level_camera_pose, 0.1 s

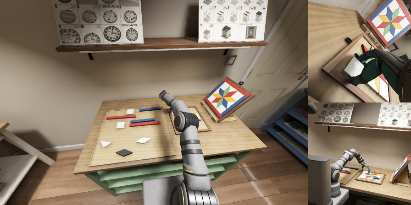R 177 617 618, 0 100 0, 99 0 11, 58, tips 13 5 105, 20 76 106, 5 76 106. Base. Camera 645, 0 64 77, 100 0 0
R544654405500600500599500511058t500500500i500500500m500500500 B500500500

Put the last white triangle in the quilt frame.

R544654405501600501599499511060t500498500
